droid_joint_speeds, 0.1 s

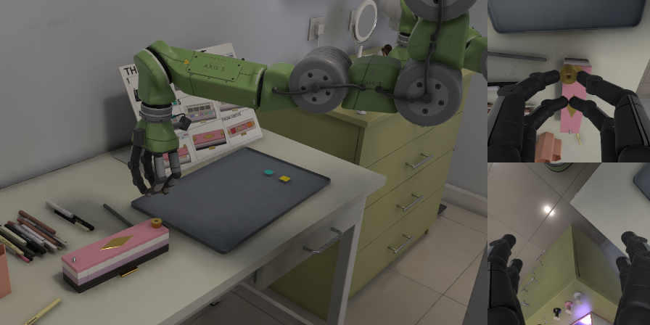R joints 10 -38 94 51 128 137 65, 436 -259 203, 0 0 -100, 60 80 0, 126, tips 18 -74 147, 18 74 147, -18 74 147, -18 -74 147. L joints 33 -5 78 19 33 -110 13, 468 463 133, -1 6 -100, -98 -18 0, 18, tips 18 16 146, 18 -18 146, -18 -8 143, -18 8 143. Torso joints 756. Base. Camera -418 964 695, 69 -57 -44, -61 -79 6

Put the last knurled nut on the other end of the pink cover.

[0.00, 0.00, 0.00, 0.00, 0.00, 0.00, 0.00, 0.00, 0.000, 0.000, 0.000, 0.000, 0.000, 0.000, 0.000, 0.000, 0.000, 0.000, 0.000, 0.000, 0.39, 0.66, -0.40, -0.33, -0.06, 0.00, 0.33, 0.97, 0.000, 0.000, 0.000, 0.000, 0.000, 0.000, 0.000, 0.000, 0.000, 0.000, 0.000, 0.000, 0.000, 0.000, 0.000, 0.00]
